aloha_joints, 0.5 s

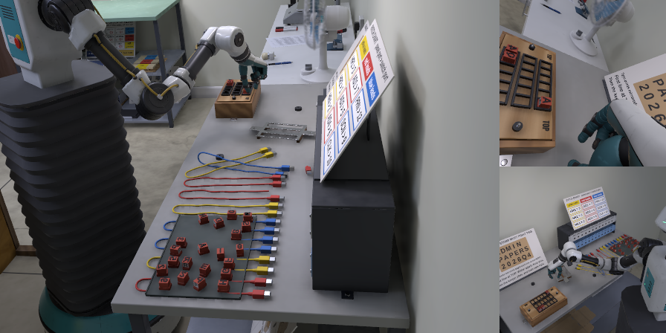R joints 16 33 105 35 -81 1, 507 -373 963, 0 -2 -100, 99 14 0, 14, tips 15 26 124, 15 67 126, 6 44 74, -10 41 66, -21 39 60. Torso joints 403. Base. Camera -645 -1589 1570, 59 65 -48, 71 -70 -7
[0.286, 0.576, 1.836, 0.604, -1.417, 0.013, 0.14, 0.015, 0.026, 0.124, 0.015, 0.067, 0.126, 0.006, 0.044, 0.074, -0.010, 0.041, 0.066, -0.021, 0.039, 0.060, 0.403, 0.000, 0.000, 0.000]

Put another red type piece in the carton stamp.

[0.280, 0.838, 1.705, 1.163, -1.344, -0.465, 0.15, 0.015, 0.026, 0.124, 0.015, 0.067, 0.126, 0.007, 0.044, 0.074, -0.010, 0.041, 0.066, -0.021, 0.039, 0.060, 0.403, 0.000, 0.000, 0.000]
